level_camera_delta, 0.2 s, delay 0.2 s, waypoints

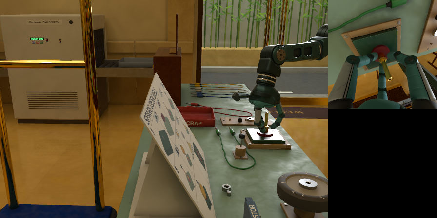R 351 383 1044, 19 96 20, 67 -27 69, 27, tips 0 -21 153, 19 11 153, -19 11 152. Base. Camera 1323, 0 29 96, 100 0 0

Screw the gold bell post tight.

R498501499500500500499t500500500i499499500m500500500 B500500501
